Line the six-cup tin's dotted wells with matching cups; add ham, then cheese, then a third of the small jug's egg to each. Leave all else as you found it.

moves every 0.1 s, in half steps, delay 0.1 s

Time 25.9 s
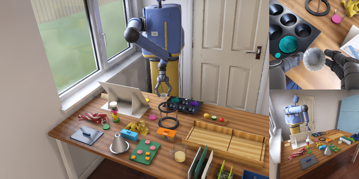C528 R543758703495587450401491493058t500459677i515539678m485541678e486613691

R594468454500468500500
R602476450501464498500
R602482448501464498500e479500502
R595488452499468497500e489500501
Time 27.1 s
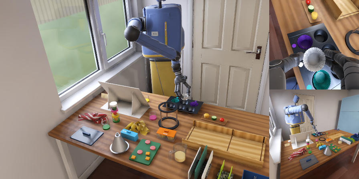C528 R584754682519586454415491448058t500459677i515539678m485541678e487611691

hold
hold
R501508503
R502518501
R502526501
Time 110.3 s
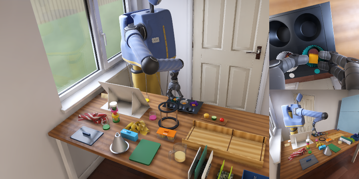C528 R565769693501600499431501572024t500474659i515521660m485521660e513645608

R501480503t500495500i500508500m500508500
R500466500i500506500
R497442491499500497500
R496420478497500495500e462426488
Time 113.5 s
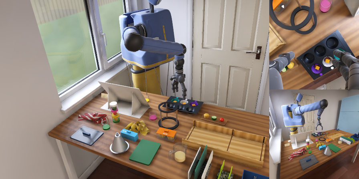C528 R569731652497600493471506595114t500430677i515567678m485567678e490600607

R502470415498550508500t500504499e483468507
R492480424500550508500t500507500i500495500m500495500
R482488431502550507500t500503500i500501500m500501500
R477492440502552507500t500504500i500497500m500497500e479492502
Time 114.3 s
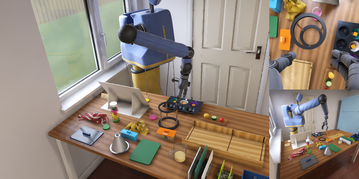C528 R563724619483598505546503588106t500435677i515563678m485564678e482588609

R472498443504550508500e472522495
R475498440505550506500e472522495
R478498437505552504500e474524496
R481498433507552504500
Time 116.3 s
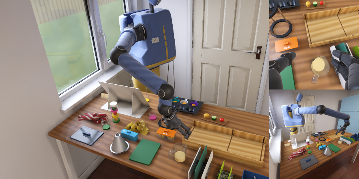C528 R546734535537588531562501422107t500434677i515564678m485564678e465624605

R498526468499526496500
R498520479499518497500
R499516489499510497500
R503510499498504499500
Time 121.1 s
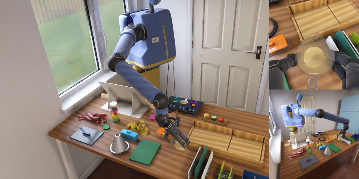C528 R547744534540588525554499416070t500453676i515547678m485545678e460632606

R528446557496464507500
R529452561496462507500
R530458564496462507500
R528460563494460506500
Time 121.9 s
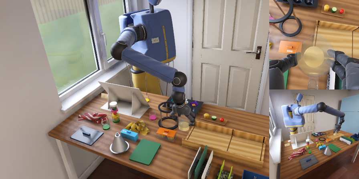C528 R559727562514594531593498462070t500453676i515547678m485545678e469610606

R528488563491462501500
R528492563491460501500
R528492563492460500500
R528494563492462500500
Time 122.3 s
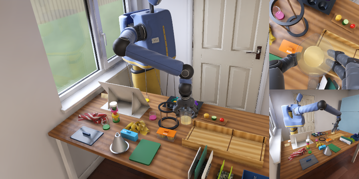C528 R565726575505596528600497492070t500453676i515547678m485545678e473605606

R528496563492462500500e529482501
R528496563492462500500e531480501
R528494565492462500500e531482501
R528496565492462500500e531486501
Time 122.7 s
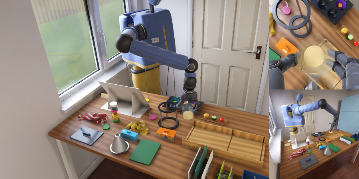C528 R571726586499597523598497518070t500453676i515547678m485545678e477602606

R528496565490462499500e533486502
R528494563490462497500e530484503
R528494563492462498500
R526496565492462498500
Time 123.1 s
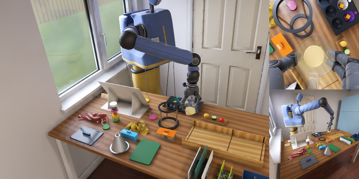C528 R578726602494599513587499549070t500453676i515547678m485545678e485596607

R526496565493462496500
R526494565495462494500
R526494565496462492500e524492503
R526496563496462492500e522492503
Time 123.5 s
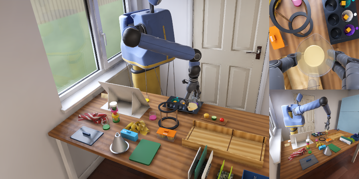C528 R583726613494600508572498570070t500453676i515547678m485545678e489594608

R526496563496462492500e520494502
R526496565497462491500e518494503
R526496563497464491500
R526496563499462491500
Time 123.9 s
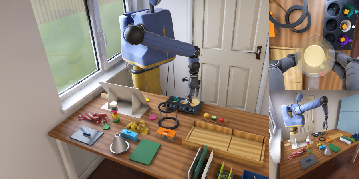C528 R589726628500600503545497589070t500453676i515547678m485545678e495591609

R525496562499462491500
R526496565497462491500
R526496565497462491500
R526498565499462491500e524498503
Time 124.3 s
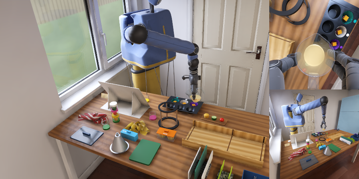C528 R594726640505600501520498598070t500453676i515547678m485545678e499591609

R526500563499462491500
R525504562499462491500
R525510562499462491500
R525514560500462492500
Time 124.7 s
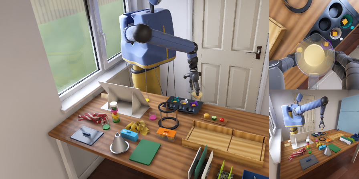C528 R601728655511599502487499599070t500453676i515547678m485545678e507591610

R527518561503462490500e521524498
R526524563503462490500e525526500
R526530563503462490500e526536498
R525534560505462491500e524540497
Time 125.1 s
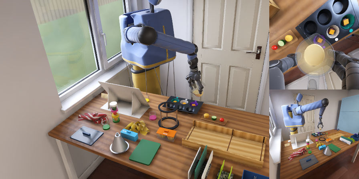C528 R606733667515599507462499592070t500453676i515547678m485545678e513595610

R524536558505464491500
R523534555504466493500
R522530551504470493500
R520526544504474493500
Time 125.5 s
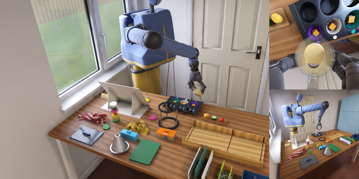C528 R612742679518597515438499579070t500453676i515547678m485545678e520603611

R514520536502478494500
R512516529501482496500
R508510521503488497500
R506504514503492499500e506506502
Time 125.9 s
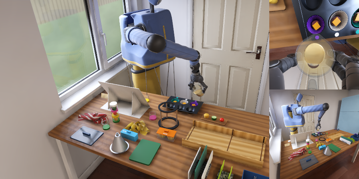C528 R615747686518596520426500567070t500453676i515547678m485545678e526610611

R504500508501496498500
hold
hold
hold
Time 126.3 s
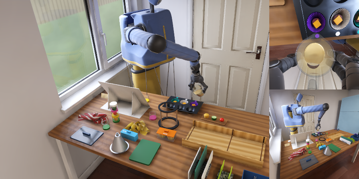C528 R615747687519596521425501566070t500453676i515547678m485545678e526610611

hold
hold
R499498502
hold
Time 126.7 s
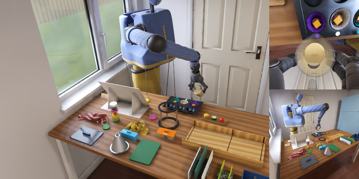C528 R615747687519596521425501566070t500453676i515547678m485545678e526610611

hold
hold
hold
hold
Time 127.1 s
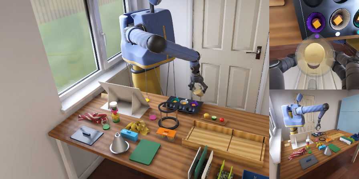C528 R615748687519596521425501566070t500453676i515547678m485545678e526610611

hold
hold
hold
R499498502501500498500
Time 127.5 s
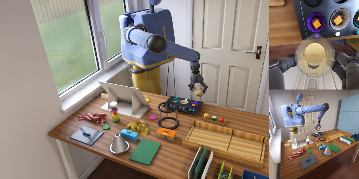C528 R615748687519596521425501566070t500453676i515547678m485545678e526610611

R499502502504500495500
R500506500509500492500
R499510497514500490500
R497512497514500488500
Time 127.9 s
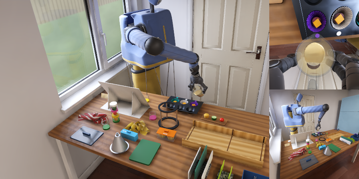C528 R615749687523594525425501566070t500453676i515547678m485545678e522613610

R496512499514500488500
R498508499512500487500
R500506500512500489500
R500504500509500492500
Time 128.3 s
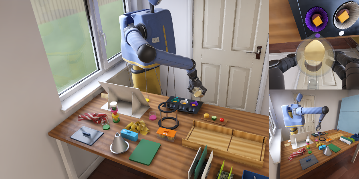C528 R615752686532588535425501566070t500453676i515547678m485545678e507624606

R500502500506500494500
R500498500506500495500
R498498499506502495500
R499498502506500495500
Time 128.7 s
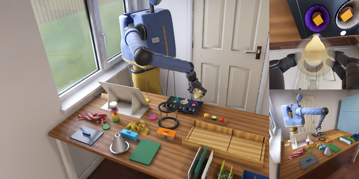C528 R614753685535585539425500566070t500453676i515547678m485545678e501627605

R499500504504500495500
R497500501504500495500e480506498
R498498499506500495500e482510498
R500498500506500495500e482510498
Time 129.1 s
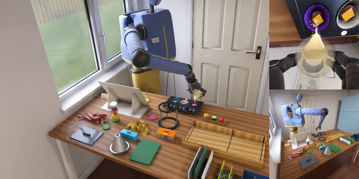C528 R614753685538583542425501566070t500453676i515547678m485545678e499629605

Re484514499
R499498502503500497500
R500498500503500497500
hold
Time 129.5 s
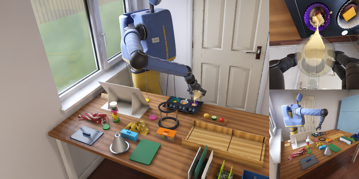C528 R614754685540580544425501566070t500453676i515547678m485545678e495632604

hold
hold
hold
hold
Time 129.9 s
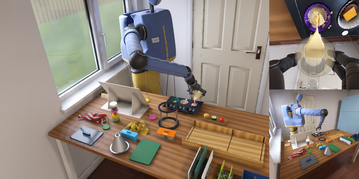C528 R614754685540580544425501566070t500453676i515547678m485545678e495632604

hold
hold
hold
hold
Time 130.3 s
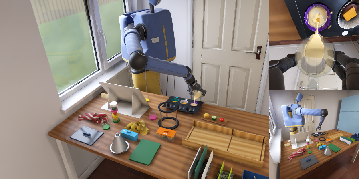C528 R614754685540580544425501566070t500453676i515547678m485545678e495632604

hold
hold
hold
hold
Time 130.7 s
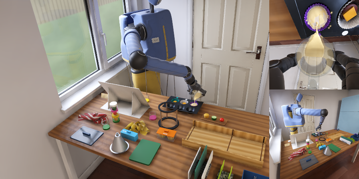C528 R614754685540580544425501566070t500453676i515547678m485545678e495632604

hold
hold
hold
hold
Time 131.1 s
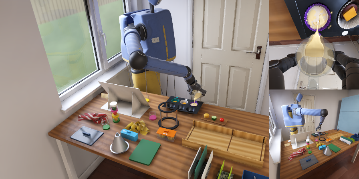C528 R614754685540580544425501566070t500453676i515547678m485545678e495632604

hold
hold
R501496504499500502500
R501494504494500505500
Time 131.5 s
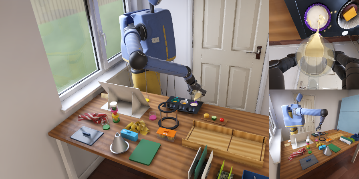C528 R614754685540580544425500566070t500453676i515547678m485545678e495631604

R503492505491500508500
R506492508488500511500
R506492508483500514500
R504490508486500510500
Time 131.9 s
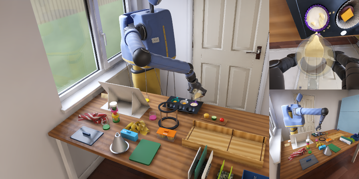C528 R615753686533587537425501566070t500453676i515547678m485545678e505625605

R502492507491500508500e534474506
hold
hold
hold
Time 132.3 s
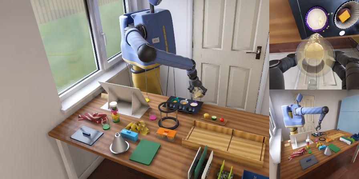C528 R615752686530589533425501566070t500453676i515547678m485545678e509622606

hold
hold
hold
hold
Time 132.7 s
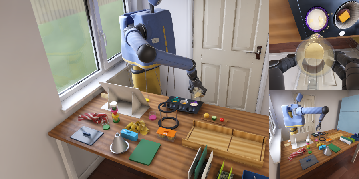C528 R615752686530589533425501566070t500453676i515547678m485545678e510622606

hold
hold
R491496508
R481496515
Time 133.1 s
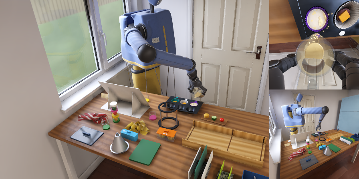C528 R614752686530589534425501566070t500453676i515547678m485545678e509622606

R465498525
R450498533
R442498536e468504496
R442498536e466506496
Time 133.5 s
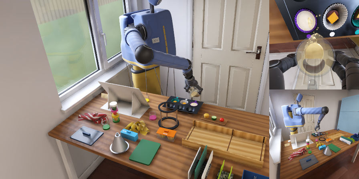C528 R604752692531589533425501566070t500453676i515547678m485545678e504623605

R453498529505500497500e456516494
R469500520508500494500
R480502510511500493500
R491502501511498491500
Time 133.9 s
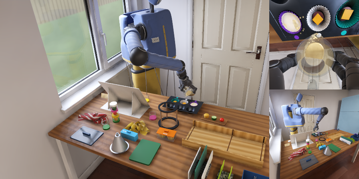C528 R597753697533587536425501566070t500453676i515547678m485545678e496626604

R496502499511498491500
R499500497509500492500
R500500500506500494500
R499500502506500495500
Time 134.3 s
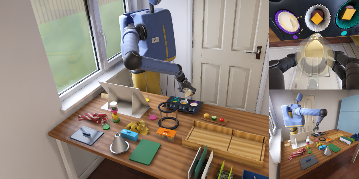C528 R596753696538582543425500566070t500453676i515547678m485545678e485632604

R499498502506500495500
R498498499504502495500
R498500499504502495500
R498500499506500495500
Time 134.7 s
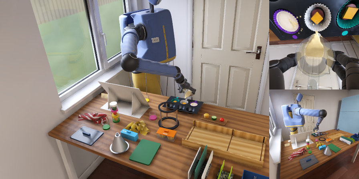C528 R595754696541579545425501566070t500453676i515547678m485545678e481634604

R500500500506500495500
R499500502506500495500
R499500502504500495500
R500500500503500497500
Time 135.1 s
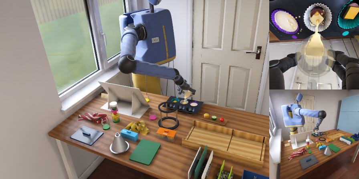C528 R595754696544576549425500566070t500453676i515547678m485545678e476637605

R499498502503500497500
hold
hold
R499498502
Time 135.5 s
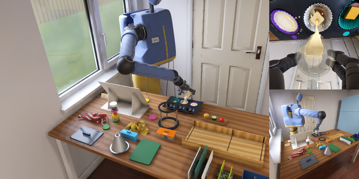C528 R595755695545574550425501566070t500453676i515547678m485545678e474639605

hold
hold
hold
hold
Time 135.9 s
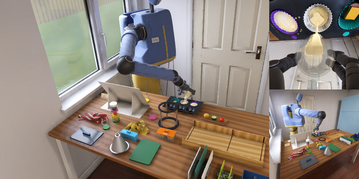C528 R595755695545574550425501566070t500453676i515547678m485545678e474639605

hold
hold
hold
hold
